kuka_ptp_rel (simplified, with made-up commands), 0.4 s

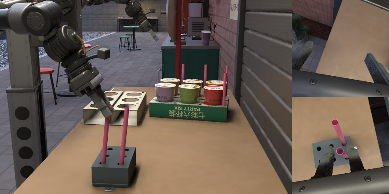R joints 108 126 -104 107 -61 -5 -100, 249 -706 209, 53 -10 -84, -20 -98 -1, 27. L joints 114 76 -113 121 -57 -18 -55, 533 450 307, 61 -5 -79, -9 -100 -1, 104. Torso joints 782. Base. Camera 252 -1611 469, 10 97 -24, 99 -11 0

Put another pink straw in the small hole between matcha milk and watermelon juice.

R: PTP_REL {A1 -0.34, A2 -0.21, A3 0.76, A4 0.14, A5 -0.43, A6 0.18, A7 0.44}
R: GRIP(9.5)
